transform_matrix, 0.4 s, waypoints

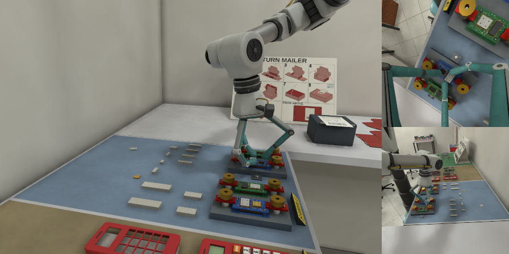R 266 -299 9, -21 -8 -97, 98 -2 -21, 23, tips 0 -16 165, 17 8 166, -17 8 167. Base. Camera 308 315 298, 21 -93 -30, -97 -22 2
matrix: 0.003 0.977 -0.214 0.266 0.997 -0.020 -0.081 -0.299 -0.083 -0.213 -0.973 0.009; gripper: 0.023; thumb: 0.000 -0.016 0.165; index: 0.017 0.008 0.166; middle: -0.017 0.008 0.167
base: 0.000 0.000 0.000

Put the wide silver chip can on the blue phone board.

matrix: -0.001 0.977 -0.214 0.266 0.997 -0.016 -0.081 -0.299 -0.083 -0.214 -0.973 0.005; gripper: 0.009; index: 0.013 0.007 0.165; middle: -0.013 0.008 0.165
